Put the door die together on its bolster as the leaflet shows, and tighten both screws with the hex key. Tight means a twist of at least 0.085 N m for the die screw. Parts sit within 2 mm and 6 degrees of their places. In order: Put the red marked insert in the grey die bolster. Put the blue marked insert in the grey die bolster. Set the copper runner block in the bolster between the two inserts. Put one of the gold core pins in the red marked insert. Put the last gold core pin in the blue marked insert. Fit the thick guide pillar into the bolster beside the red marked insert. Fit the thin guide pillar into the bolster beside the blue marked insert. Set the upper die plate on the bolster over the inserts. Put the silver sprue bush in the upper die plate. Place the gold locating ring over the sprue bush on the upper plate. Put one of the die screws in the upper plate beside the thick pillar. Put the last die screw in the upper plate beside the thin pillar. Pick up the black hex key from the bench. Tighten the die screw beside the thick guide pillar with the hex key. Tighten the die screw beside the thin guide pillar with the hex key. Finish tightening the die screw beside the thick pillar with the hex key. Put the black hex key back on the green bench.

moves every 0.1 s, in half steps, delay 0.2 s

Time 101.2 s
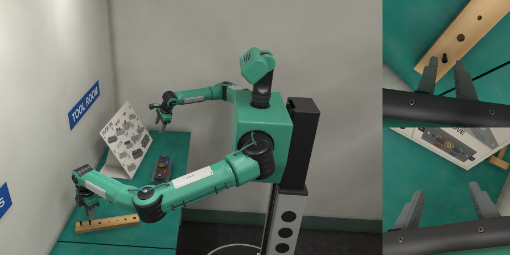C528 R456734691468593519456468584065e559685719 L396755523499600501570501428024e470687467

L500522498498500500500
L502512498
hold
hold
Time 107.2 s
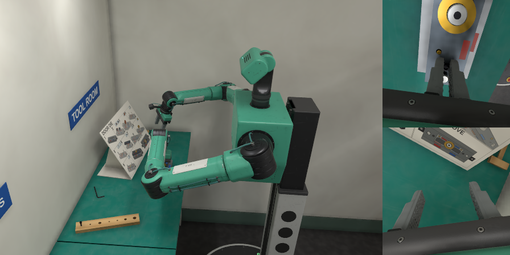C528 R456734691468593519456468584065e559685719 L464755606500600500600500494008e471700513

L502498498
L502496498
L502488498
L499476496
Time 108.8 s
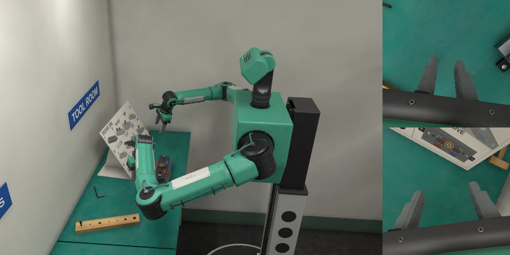C528 R456734691468593519456468584065e559685719 L436744577476597511581513558024e471698481

L430498419512452502500
L430498417512452500500
L430498417510452497500
L432498418507452495500
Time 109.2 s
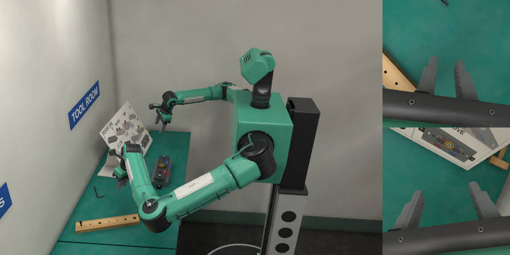C528 R456734691468593519456468584065e559685719 L423744562470595512559509580024e475701469

L432498416505450493500
L432500416503450494500
L432502414501450494500
L434506416501450494500
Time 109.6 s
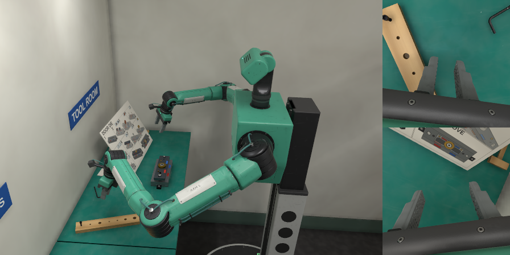C528 R456734691468593519456468584065e559685719 L406744543470595506523501597024e476700464

L439516421501454496500
L446530431499460496500
L468542456500474498500
L487544482500488500500
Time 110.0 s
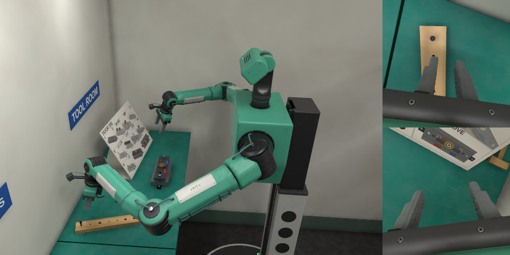C528 R456734691468593519456468584065e559685719 L392746526474596498488499599024e475698465

L501530496
hold
L502498498
hold
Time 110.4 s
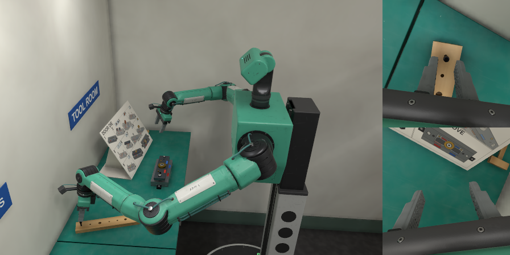C528 R456734691468593519456468584065e559685719 L387754521476597495476499597024e475700467

L502500498
L500514500
L500528500498500500500
L500530500
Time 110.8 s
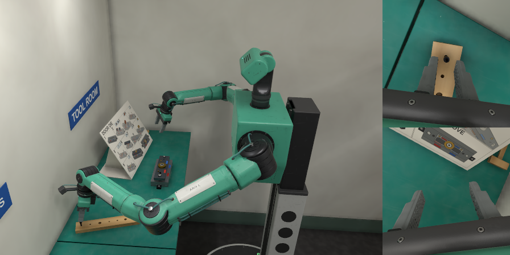C528 R456734691468593519456468584065e559685719 L387754520475597495476499597024e475700467

L500522498
L502512498
hold
hold
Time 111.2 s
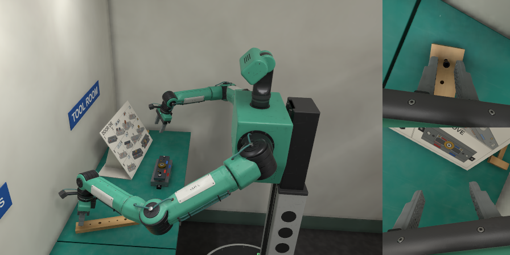C528 R456734691468593519456468584065e559685719 L387760520475597494476500597024e476702469

L502496500500500502476
hold
L502498498
hold
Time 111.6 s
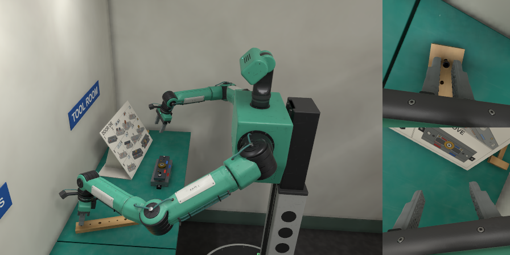C528 R456734691468593519456468584065e559685719 L387760521475597494476500597009e476702469

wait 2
L502484498
L504466501500502500500
L514448516500508498500
L527442533499516496500
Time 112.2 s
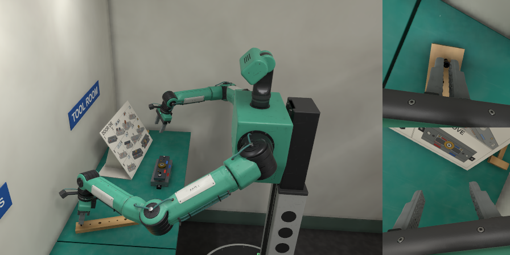C528 R456734691468593519456468584065e559685719 L387758521474596494476500597009e476702468

L542450557499526494500
L555466577499534494500
L562480588497540492500
L563486590499542492500
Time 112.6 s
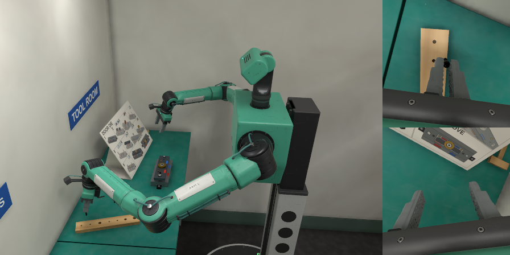C528 R456734691468593519456468584065e559685719 L393748530477597496490501600009e474699468

L563488590499542494500
L565490590499542494500
L565488592501542494500
L563488590501540496500
